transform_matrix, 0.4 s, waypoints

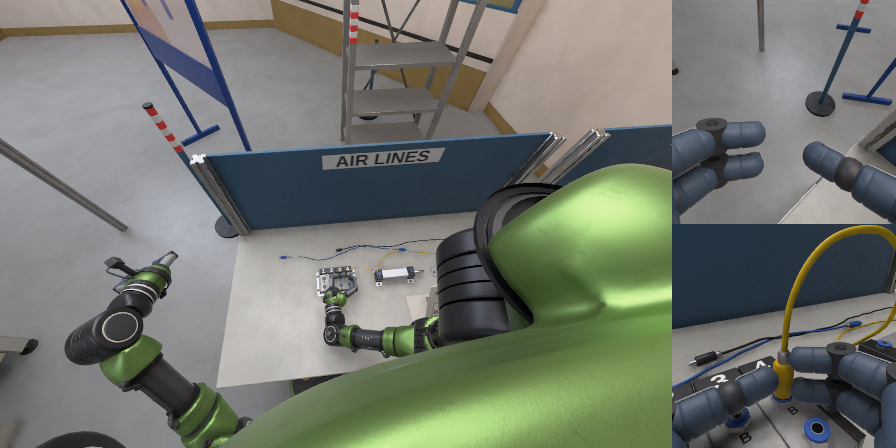R 372 -224 65, 57 -82 -6, -81 -57 12, 7, tips 0 -12 127, 12 12 130, -12 11 130. L 506 310 400, 75 34 -57, 42 -91 0, 24, tips 0 21 129, 12 -20 130, -12 -20 130. Base. Camera 95 -30 949, 49 -24 -84, -44 -90 0
right matrix: 0.130 -0.814 0.566 0.372 0.020 -0.569 -0.822 -0.224 0.991 0.119 -0.057 0.065; gripper: 0.007; thumb: 0.000 -0.012 0.127; index: 0.012 0.012 0.130; middle: -0.012 0.011 0.130
left matrix: 0.517 0.421 0.745 0.506 0.244 -0.907 0.343 0.310 0.820 0.005 -0.572 0.400; gripper: 0.024; thumb: 0.000 0.021 0.129; index: 0.012 -0.020 0.130; middle: -0.012 -0.020 0.130
base: 0.000 0.000 0.000

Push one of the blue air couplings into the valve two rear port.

right matrix: 0.133 -0.853 0.505 0.370 -0.105 -0.519 -0.848 -0.188 0.985 0.060 -0.159 0.109; gripper: 0.025; thumb: 0.000 -0.021 0.130; index: 0.012 0.020 0.131; middle: -0.012 0.021 0.131
left matrix: 0.517 0.421 0.745 0.506 0.244 -0.907 0.343 0.309 0.820 0.005 -0.572 0.401; gripper: 0.023
base: 0.001 0.000 0.000
